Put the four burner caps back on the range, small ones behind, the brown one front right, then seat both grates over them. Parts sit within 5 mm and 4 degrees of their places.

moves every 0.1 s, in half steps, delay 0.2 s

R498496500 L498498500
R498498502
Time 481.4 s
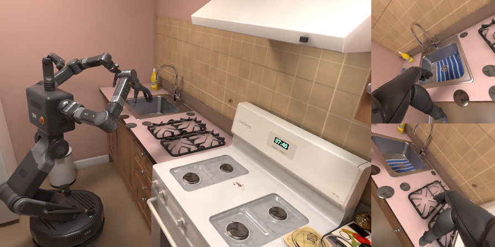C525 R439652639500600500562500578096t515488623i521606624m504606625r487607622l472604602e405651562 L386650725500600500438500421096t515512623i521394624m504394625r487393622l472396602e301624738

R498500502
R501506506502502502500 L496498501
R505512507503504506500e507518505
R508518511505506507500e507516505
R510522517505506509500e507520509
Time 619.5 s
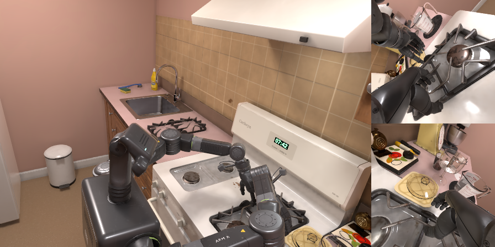C525 R604698446514597518550509414057t515511624i521582626m504583625r488584621l472584609e564647384 L582698483514597519451490586057t515489625i521418626m504417625r488417622l472415609e491650515

R496450499 L498450498e503478492
R498470498 L498470498
R500484498
hold
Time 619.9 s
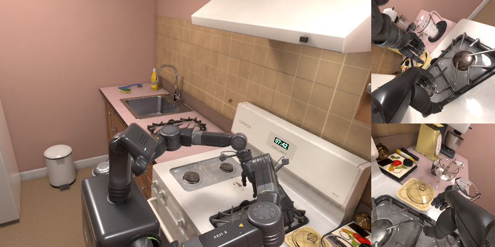C525 R604687446514597518550509414057t515511624i521582626m504583625r488583621l472584609e563640384 L582687483514597519450491586057t515489625i521418626m504417625r488417622l472415609e491645513

hold
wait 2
B500501500
B500504500
B500509500
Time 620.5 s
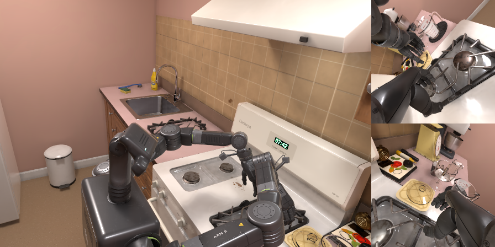C525 R604686446514597518550509414057t515511624i521582626m504583625r488583621l472584609e562639384 L582686483514597519450490586057t515489625i521418626m504417625r488417622l472415609e491644513

B500513500
B501518500
B501522500
B501526500
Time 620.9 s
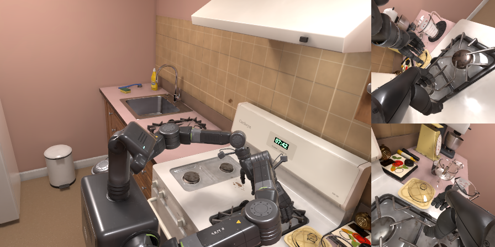C525 R602686450514597518550509414057t515511624i521582626m504583625r488583621l472584609e561639387 L580686486514597519450490586057t515489625i521418626m504417625r488417622l472415609e489644516

B501530501
B501535500
B501539500
B501543500
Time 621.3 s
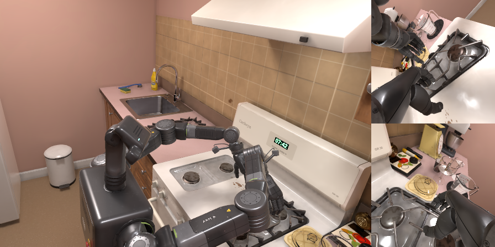C525 R597686461514597518550509414057t515511624i521582626m504583625r488583621l472584609e556639397 L575686497514597519450490586057t515489625i521418626m504417625r488417622l472415609e484644526

B501546501
B502549500
B502551500
B502555500
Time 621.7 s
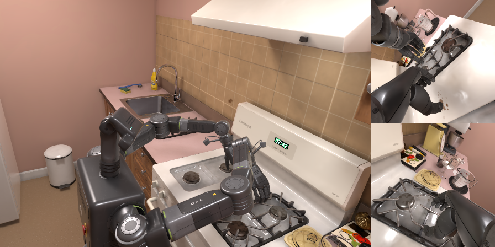C525 R588686478514597518550509414057t515511624i521582626m504583625r488583621l472584609e547639414 L566686515514597519450490586057t515489625i521418626m504417625r488417622l472415609e476644542

B501559501
B501561501
B502562501
B502565500
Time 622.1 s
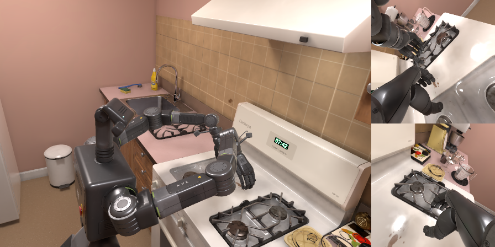C525 R577686500514597518550509414057t515511624i521582626m504583625r488583621l472584609e537639435 L555686536514597519450490586057t515489625i521418626m504417625r488417622l472415609e465644564

B502566500
L498498500 B502566500
B502569500
B502569501
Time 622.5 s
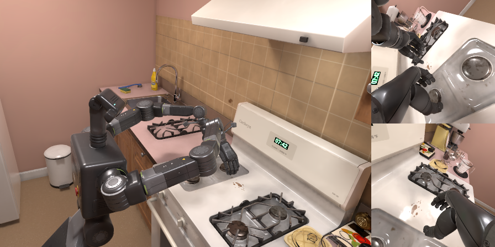C525 R564686526514597518550509414057t515511624i521582626m504583625r488583621l472584609e524639460 L542686562514597519450490586057t515489625i521418626m504417625r488417622l472415609e452644589

B502569501
B502570500
B502569500
B502570501
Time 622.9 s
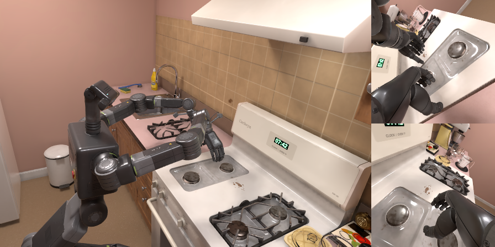C525 R550686553514597518550509414057t515511624i521582626m504583625r488583621l472584609e510639488 L527686590514597519450491586057t515489625i521418626m504417625r488417622l472415609e438644616

B502569501
B502568500
B502566500
B502564500
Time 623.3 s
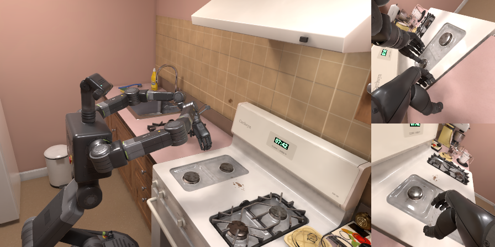C525 R536686581514597518550509414057t515511624i521582626m504583625r488583621l472584609e496639515 L514686617514597519450491586057t515489625i521418626m504417625r488417622l472415609e424644643

B502563501
B502560501
B502558500
B502556500
